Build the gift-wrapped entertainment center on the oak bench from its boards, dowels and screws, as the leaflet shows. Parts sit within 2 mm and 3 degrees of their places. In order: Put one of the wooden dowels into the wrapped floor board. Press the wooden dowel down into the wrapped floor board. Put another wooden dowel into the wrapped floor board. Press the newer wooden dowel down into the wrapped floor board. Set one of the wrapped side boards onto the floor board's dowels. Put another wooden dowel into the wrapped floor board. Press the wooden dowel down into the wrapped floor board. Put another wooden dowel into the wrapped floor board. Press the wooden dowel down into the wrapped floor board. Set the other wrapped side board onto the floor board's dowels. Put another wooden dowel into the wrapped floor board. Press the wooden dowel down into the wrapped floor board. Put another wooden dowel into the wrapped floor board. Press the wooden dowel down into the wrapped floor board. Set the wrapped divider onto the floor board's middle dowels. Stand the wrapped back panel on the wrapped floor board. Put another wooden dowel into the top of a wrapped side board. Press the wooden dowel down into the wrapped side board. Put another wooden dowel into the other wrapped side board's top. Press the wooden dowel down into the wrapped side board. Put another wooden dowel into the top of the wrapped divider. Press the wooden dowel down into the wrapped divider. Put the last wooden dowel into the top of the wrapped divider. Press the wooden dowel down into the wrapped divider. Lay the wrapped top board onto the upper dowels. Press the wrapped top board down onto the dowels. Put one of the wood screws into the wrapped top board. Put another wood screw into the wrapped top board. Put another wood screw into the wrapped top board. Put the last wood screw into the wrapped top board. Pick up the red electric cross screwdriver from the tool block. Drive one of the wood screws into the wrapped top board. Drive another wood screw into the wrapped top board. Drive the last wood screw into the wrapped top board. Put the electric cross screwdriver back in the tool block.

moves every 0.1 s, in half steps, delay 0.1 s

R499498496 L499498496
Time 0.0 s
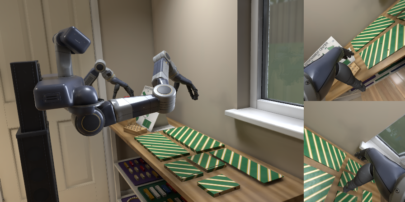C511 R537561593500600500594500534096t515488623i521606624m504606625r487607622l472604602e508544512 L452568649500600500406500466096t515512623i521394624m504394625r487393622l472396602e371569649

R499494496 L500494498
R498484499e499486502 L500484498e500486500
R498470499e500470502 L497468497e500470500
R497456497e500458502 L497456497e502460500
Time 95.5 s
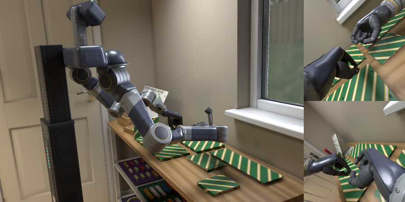C511 R540596579420526554556502583011t518528606i518566608m507543574r490540566l478539560e499577493 L527606591513599498403512479000t515461624i516444626m507455563r490458556l478458551e443581643

R495444481479502470500 L496516493503504503500
R492446483479502470500 L496514493500504502500
R489446486479502470500 L497514495500504502500
R487446487479502470500 L497512495501506504500e507494503
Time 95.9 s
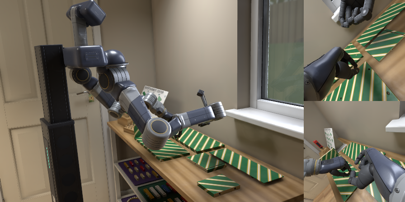C511 R540585574430552549558503581011t518528606i518566608m507543574r490540566l478539560e499570483 L526610589511599499402510482000t515461624i516444626m507455563r490458556l478458551e443581642

R487448489479502470500 L497512495501506504500e509494502
R487452489477502471500 L499512496501504504500
R485452489479502470500e509444469 L499512494501504504500
R483454488479504470500 L499510494
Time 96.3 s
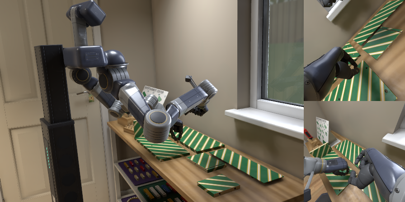C511 R539575571445574538561503580011t518528606i518566608m507543574r490540566l478539560e500560476 L526613588507600500401507486000t515461624i516444626m507455563r490458556l478458551e444580642

R483456490479504472500 L497510497500504502500
R483456490479502472500 L497510497501504504500
R483458490477502471500 L498510499501504504500
R483460490477502471500 L498510499499504504500
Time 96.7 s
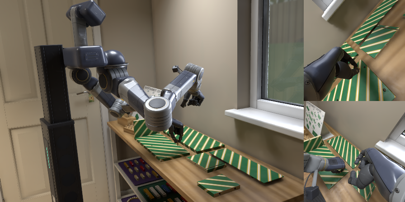C511 R536566568465590526563502578011t518528606i518566608m507543574r490540566l478539560e502547471 L526615587505600500401505489000t515461624i516444626m507455563r490458556l478458551e444580642

R483462490479502470500e507432488 L498510499499504504500
R483464488479502470500e506436492 L499510496501504504500
R484464485479502470500e506438499 L499510496500504502500
R485468487479502472500 L500510498500504502500
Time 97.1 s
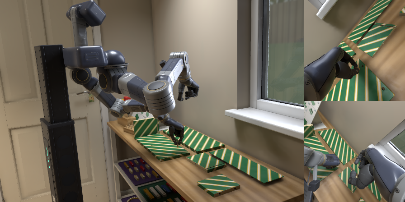C511 R534558564487599510565501576011t518528606i518566608m507543574r490540566l478539560e503533468 L526618586501600500400501492000t515461624i516444626m507455563r490458556l478458551e445580641

R490482494488502482500 L498516500
R496494499 L496520501
L496514501
L498504500
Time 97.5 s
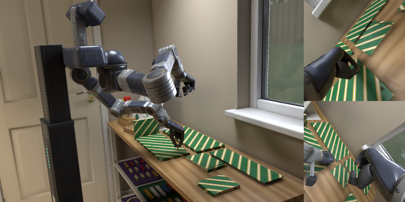C511 R533554562501600500566499575011t518528606i518566608m507543574r490540566l478539560e504525468 L526622586500600500400500494000t515461624i516444626m507455563r490458556l478458551e444580641

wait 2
R496498501
hold
R496498501
R496496501
hold
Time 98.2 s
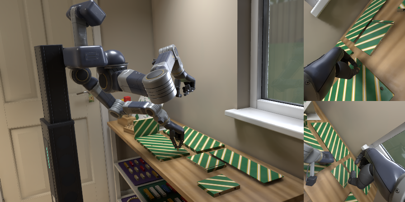C511 R533554562500600500566500575011t518528606i518566608m507543574r490540566l478539560e504525468 L526622586500600500400500494000t515461624i516444626m507455563r490458556l478458551e444581641

hold
Lt503488496r500499500
hold
L508502498502500501500
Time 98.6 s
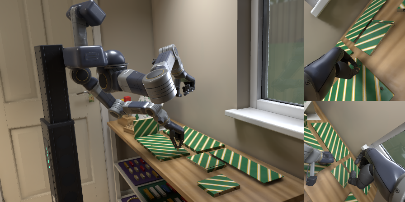C511 R533554562500600500566500575011t518528606i518566608m507543574r490540566l478539560e504525468 L526622586500600500400500494000t516462624i516444626m507455563r490457556l478458551e444581641

L524504496510500500500
L525506494510500500500
L514508497
L502510500502500500500
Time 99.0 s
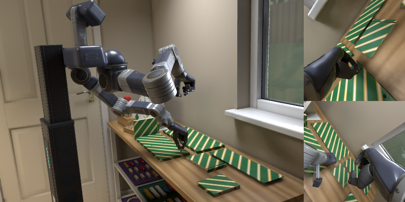C511 R533554562500600500566500575011t518528606i518566608m507543574r490540566l478539560e504525468 L531624585500600506400500494000t516462624i516444626m507455563r490457556l478458551e449578638

L496508501
L496506501
L496504501
hold
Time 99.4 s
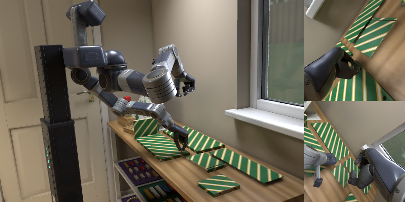C511 R533554562500600500566500575011t518528606i518566608m507543574r490540566l478539560e504525468 L531626586500600506400500494000t516462624i516444626m507455563r490457556l478458551e449578637

L498502500
L498504500
L498504500
L496502501
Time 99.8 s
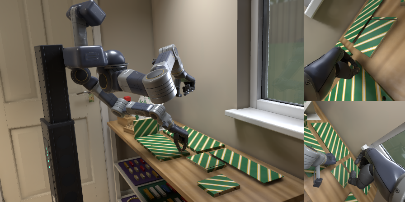C511 R533554562500600500566500575011t518528606i518566608m507543574r490540566l478539560e504525468 L531627586500600506400500494000t516462625i516444626m507455563r490457556l478458551e449578637

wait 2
Lt501491497i502509497
Lt500497499i500503499
L498500500t500501500i500499500
Lt500502500i499498500
Lt500503500i500497500
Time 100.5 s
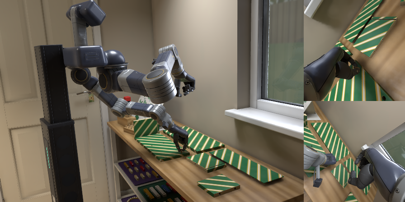C511 R533554562500600500566500575011t518528606i518566608m507543574r490540566l478539560e504525468 L531627585500600506400500494000t516463625i516443626m507455563r490457556l478458551e448579637

Lt500504500i499496500
Lt500505500i500495500m500502503r500502503l500502504
Li500497500m500503505r500502506l500501503
Lm500500506r500502506l501502506
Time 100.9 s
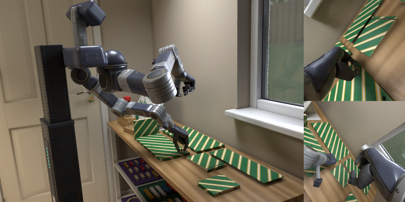C511 R533554562500600500566500575011t518528606i518566608m507543574r490540566l478539560e504525468 L531627586500600506400500494005t516468625i516438626m507456564r490458558l478459553e448579637

Lt499501500m500500504r500500502l500500503
Lt499500500r500500502l500500503
Lm499500502r500500502l500500502
Lm499500502
Lm500500502r500500502
